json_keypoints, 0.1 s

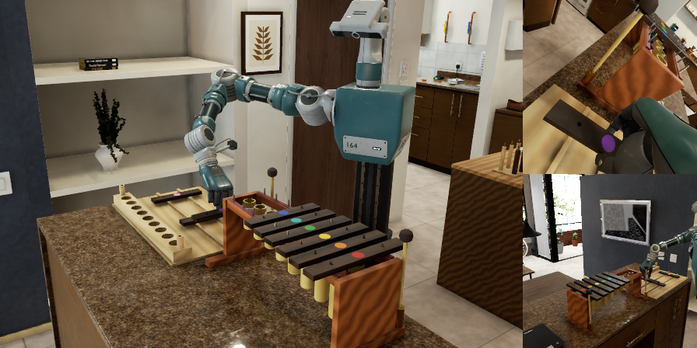R 363 -323 87, 0 0 -100, 47 88 0, 15, tips 16 26 124, 16 67 125, 7 45 62, -10 42 56, -22 41 51. Base. Camera 1519 431 663, -83 -45 -32, -48 88 1
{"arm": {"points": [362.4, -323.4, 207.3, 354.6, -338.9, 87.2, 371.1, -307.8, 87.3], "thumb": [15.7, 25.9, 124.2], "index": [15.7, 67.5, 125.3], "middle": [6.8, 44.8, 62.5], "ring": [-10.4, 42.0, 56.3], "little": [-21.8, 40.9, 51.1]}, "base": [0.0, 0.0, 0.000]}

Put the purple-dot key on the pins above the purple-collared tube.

{"arm": {"points": [372.3, -319.4, 262.9, 367.8, -328.1, 142.9, 377.5, -310.3, 142.9], "thumb": [16.2, 42.2, 120.1], "index": [17.2, 51.7, 120.1], "middle": [6.8, 44.9, 62.5], "ring": [-10.2, 41.8, 56.4], "little": [-21.0, 40.1, 51.6]}}
